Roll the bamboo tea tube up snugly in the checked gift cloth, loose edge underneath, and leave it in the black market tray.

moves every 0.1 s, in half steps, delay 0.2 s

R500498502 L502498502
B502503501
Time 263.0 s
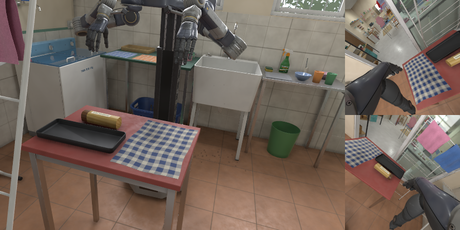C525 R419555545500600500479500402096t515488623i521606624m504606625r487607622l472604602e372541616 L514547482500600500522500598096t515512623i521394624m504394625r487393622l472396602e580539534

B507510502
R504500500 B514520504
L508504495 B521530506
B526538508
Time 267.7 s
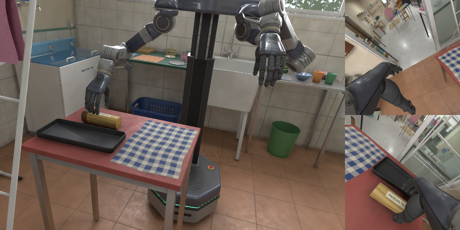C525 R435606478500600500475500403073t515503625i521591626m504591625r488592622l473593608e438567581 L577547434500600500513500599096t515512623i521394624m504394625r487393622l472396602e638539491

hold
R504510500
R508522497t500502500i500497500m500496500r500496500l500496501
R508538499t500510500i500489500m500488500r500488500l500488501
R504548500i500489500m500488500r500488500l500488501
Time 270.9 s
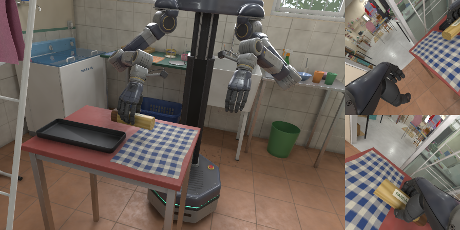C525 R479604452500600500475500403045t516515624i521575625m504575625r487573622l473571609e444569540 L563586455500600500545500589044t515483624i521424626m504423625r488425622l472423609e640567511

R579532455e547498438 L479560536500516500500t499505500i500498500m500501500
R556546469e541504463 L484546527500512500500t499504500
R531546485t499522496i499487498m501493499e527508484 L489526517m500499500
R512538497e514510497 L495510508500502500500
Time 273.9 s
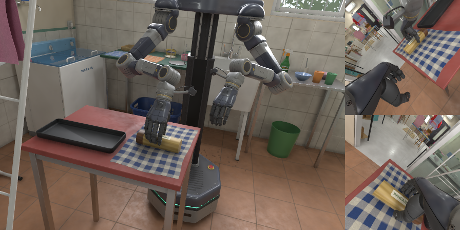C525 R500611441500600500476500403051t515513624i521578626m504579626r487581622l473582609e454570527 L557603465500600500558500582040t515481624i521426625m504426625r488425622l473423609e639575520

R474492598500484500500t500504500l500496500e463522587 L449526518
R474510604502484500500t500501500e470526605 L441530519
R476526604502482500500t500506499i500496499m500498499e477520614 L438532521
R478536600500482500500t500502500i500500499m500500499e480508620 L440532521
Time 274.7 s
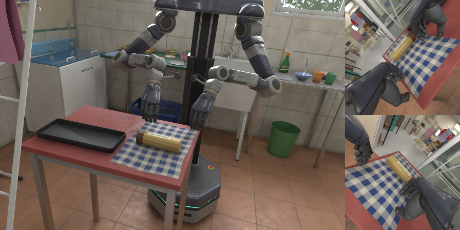C525 R491614480500600499498499400039t515520624i521574625m504574625r487575622l473577609e442573570 L535616471500600500557499582040t515481624i521426625m504426625r488425622l472423609e624581515

R499520512 L500516502
L502506500
hold
hold
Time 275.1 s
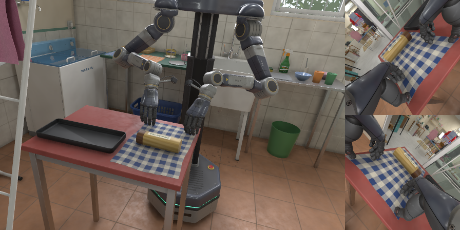C525 R490621485500600500502500400040t515520624i521574626m504575625r487575622l473577609e441572575 L533621472500600500558500582040t515481624i521426625m504426625r488425622l472423609e623582517

R500500502
hold
L502500502
R502506500 L502506502500502502500
R502512500 L502510504
R502512500 L502510504
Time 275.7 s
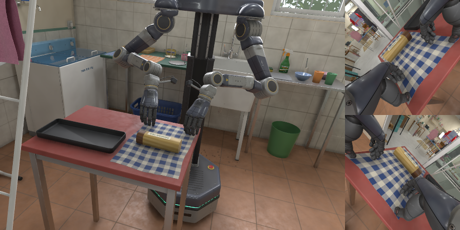C525 R489621485500600500501500400040t515520624i521574626m504575625r487575622l473577609e441572575 L533621472500600500558500582040t515481624i521426625m504426625r488425622l472423609e623582517

R502508500 L502510502498500500500
R502510502 L502512502
R500508500t500504500i500495500m500496500r500495500l500497500 Lt501496500i500503500m500504500r500504500l500504500
R500508498t500505500m500495500l500496500 L500510498i500504500r500505500l500505500
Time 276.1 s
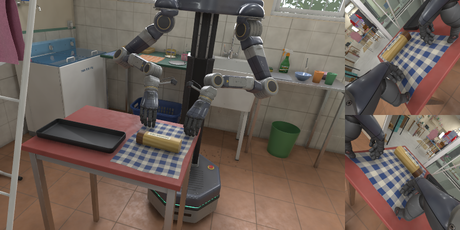C525 R490622485500600500501500400040t515519624i521574626m504574625r487575622l473577609e442572574 L533622472499600499558501581040t514481624i521426625m504426625r488425622l473423609e623582518

R500508496i500494500m500495500r500495500l500496500 L500510496i500504500m500504500r500505500l500505500
R500508494t500504500i500494500m500495500r500494500l500496500 L498510496i500504500m500504500r500505500l500505500
R500508494t501504500i500494500m500495500r500494500l500496500 L498510496t500496500i500504500m500504500r500505500l500505500
R500508494t501504500i500494500m500495500r500494500l500495500 L498508494i500504500m500504500r500505500l500505500
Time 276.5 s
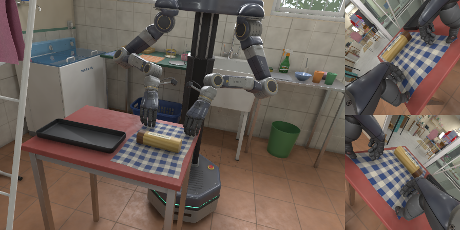C525 R490622484500600500501500400032t514523624i521569626m504570625r487570622l473573609e442573573 L533622472499600500558501581035t515480624i521430625m504430625r488430622l472429609e623582517

R500508494t501504500i500494500m500495500r500494500l500495500 L498508494t500501500i500504500m500504500r500505500l500505500
R500508496t500504500i500494500m500495500r500494500l500495500 L498508494i500504500m500504500r500505500l500505500
R500508496t500504500i500494500m500495500r500494500l500495500 L498508494i500503500m500504500r500505500l500505500
R500508496t500505500i500494500m500495500r500494500l500495500 L498508494i500503501m500504501r500505500l500505500
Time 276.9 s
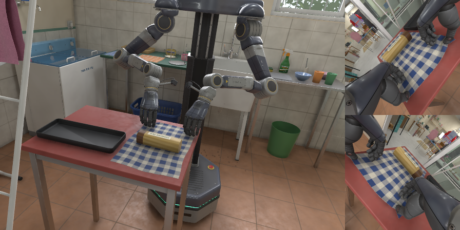C525 R490622483500600500502500400022t515526624i521562626m504563625r487562622l473567609e442573572 L532622470499600500558501581029t514479624i521435625m504435625r488437622l472435609e622582516

R500508496t500505500i500493500m500495500r500494500l500495500 L498508494i500503501m500504501r500505500l500505500
R500508494t500505500i500493500m500495500r500494500l500494500 L498508494i500503501m500504501r500505500l500505500
R500508494t500505500i500493499m500495500r500494500l500494500 L498508496i500504500m500504500r500505500l500506500
R500508496t500505500i500493498m500495500r500494499l500494500 L498508496i500504500m500504500r500505500l500506500
